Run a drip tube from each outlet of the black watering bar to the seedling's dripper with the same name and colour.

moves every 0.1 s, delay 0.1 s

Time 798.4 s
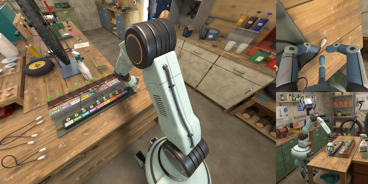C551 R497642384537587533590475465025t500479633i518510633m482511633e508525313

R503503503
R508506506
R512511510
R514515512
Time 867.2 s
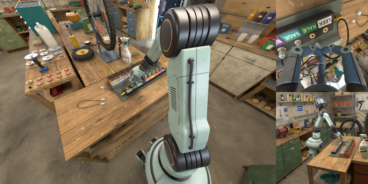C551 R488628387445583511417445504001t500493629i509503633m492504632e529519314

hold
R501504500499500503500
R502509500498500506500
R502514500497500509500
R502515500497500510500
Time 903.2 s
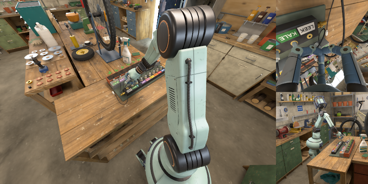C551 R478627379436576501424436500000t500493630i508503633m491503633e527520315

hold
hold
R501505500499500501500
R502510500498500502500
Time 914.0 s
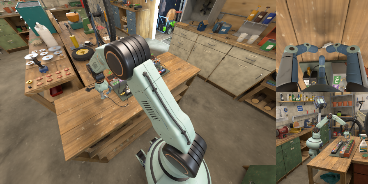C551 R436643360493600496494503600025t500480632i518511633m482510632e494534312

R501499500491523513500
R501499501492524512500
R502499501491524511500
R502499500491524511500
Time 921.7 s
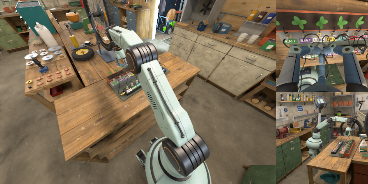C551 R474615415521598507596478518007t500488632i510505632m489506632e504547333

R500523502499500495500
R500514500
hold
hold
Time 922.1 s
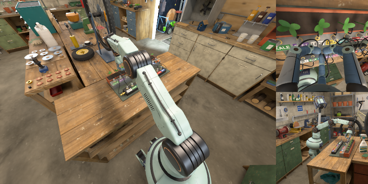C551 R475624415528596505594471517007t500488632i510505632m489506632e500557337

hold
hold
R500503501
R500505503
R501508504
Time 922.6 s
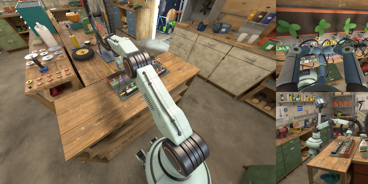C551 R474625416528596505594472517007t500488632i510505632m489506632e500557337

R501511504
R500512502
R500511501
R499510499
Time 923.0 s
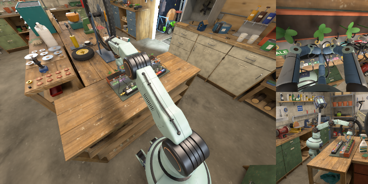C551 R475629417528596505594472517007t500488632i510505632m489506632e500560338

R499508498
R499505498
R499502498
hold
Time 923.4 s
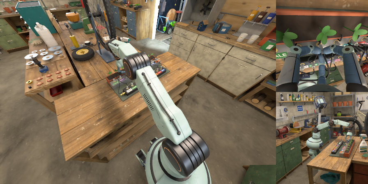C551 R474632416528596505594472517007t500488632i510505632m489506632e499560338

hold
hold
R500502500501500501500
R500505500502500503500
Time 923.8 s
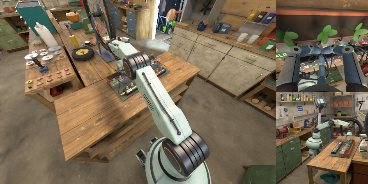C551 R474632416528596506594472518007t500488632i510505632m489506632e499559338

R501509500503500505500
R501513500503500505500
R501516500502500503500
R501520500
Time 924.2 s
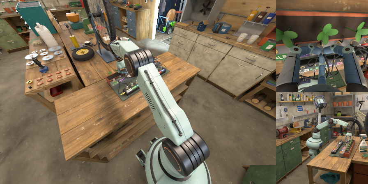C551 R474634416521597510596478516008t500489631i510506632m489506632e501554336

R501522500
R502522500
R502522500
R502520500
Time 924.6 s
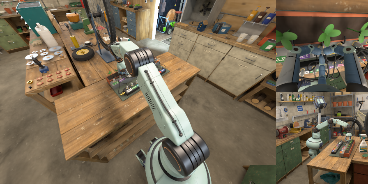C551 R474636417520597512596478516009t500489630i511507630m489507630e501553337

R502512500
R502503500
R502499500
R502497500
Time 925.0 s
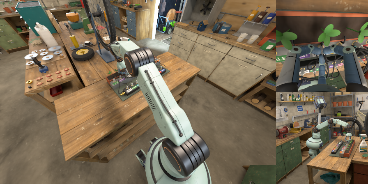C551 R474635416521597510596478516008t500489631i511506632m489506631e502553335

hold
R501498500
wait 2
R501500500
R501502500
hold
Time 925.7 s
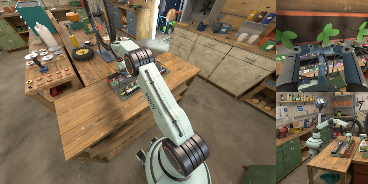C551 R474635416521597510596478516007t500488633i510505633m489505632e502553335

hold
R501501500t500510493i486493489m514493490
Rt500503496i494498494m506498494
R501500500t500495500i504504499m496503499
R500497499t500491501i507506500m493505501
R498489498t500491501i509506501m492506501
R494482495i506504501m492505501
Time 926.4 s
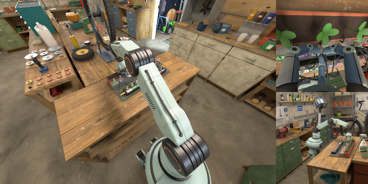C551 R474634416521597510596478516014t500484632i512507631m487507631e502553335

R485478489t500498500m494504501
R476475482t500501500i501500500
R471473479t500501500i500499500m499501501
R472472480m502499500
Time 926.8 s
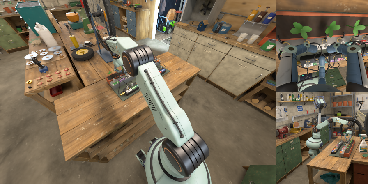C551 R468625411521597510596478516028t500479633i518511633m480512633e500549332

R476467483i499500500
R482464486
R488461491m501499500
R492461494m501499500
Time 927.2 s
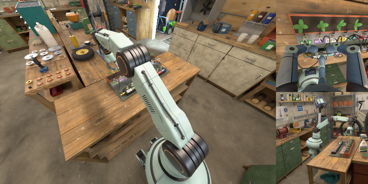C551 R457609403521597510596478516026t500479633i518510632m481511633e495546327

R495471497
R498482498
R499492499
R500498500
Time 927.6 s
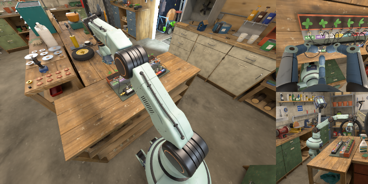C551 R455598402521597510596478516025t500480633i518510632m482510633e494547327

hold
hold
R513500499
R526500498
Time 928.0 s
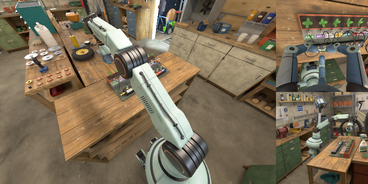C551 R455597402521597510596478516025t500480633i518510632m482510633e494548327

R538499496
R545500496t500498500i502501500m498501500
R548500496
R548500496t500496500i504502500m497502500
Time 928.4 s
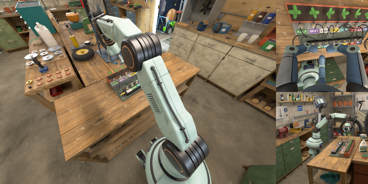C551 R470597401521597510596478517025t500479633i518511633m482510633e504534321

R547499495
R547499496t500496500i504502500m496502500
R549500496
R549500496t500496500i504502500m496502500
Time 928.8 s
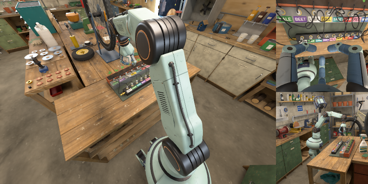C551 R491597399521597510596478517033t500475633i522513633m479512633e516523315

R547500496500500500500
R547500496t500496500i504502500m496502500
R547500496t500497500
R548499496t500496501i503502501m496502501
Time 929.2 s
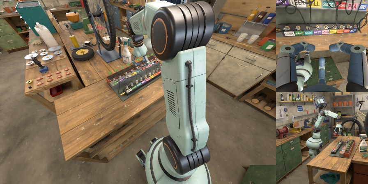C551 R512598397520597510596478517042t500471633i525515633m475514633e524517309

R548500496
R548500496t500497503i504502504m496503504
R548500496t500497502
R546499496t500497503i503502504m497502504
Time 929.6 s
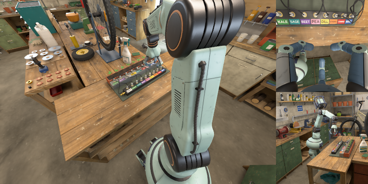C551 R533598395520597510596478517050t500467634i529516634m471516634e531514305

R541500496
R536500497t500498503i501501502m499501502
R526500498
R516500499
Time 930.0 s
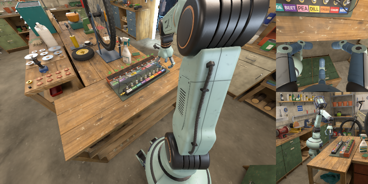C551 R551597394520597510596478517057t500464637i532518638m468519638e536512304

R507500500
hold
hold
hold
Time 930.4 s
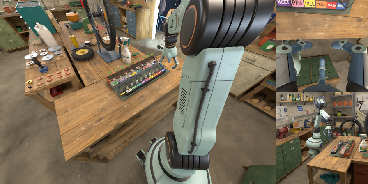C551 R556597393521597510596478517058t500463639i532519639m468519639e537512303

hold
hold
hold
hold
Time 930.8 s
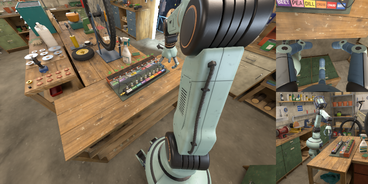C551 R556597393521597510596478517058t500463639i532519639m468519639e537512303

hold
hold
hold
hold
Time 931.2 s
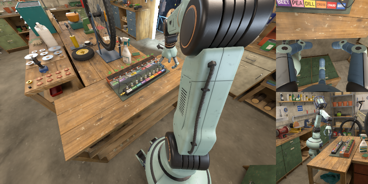C551 R556597393521597510596478517058t500463639i532519639m468519639e537512303

done
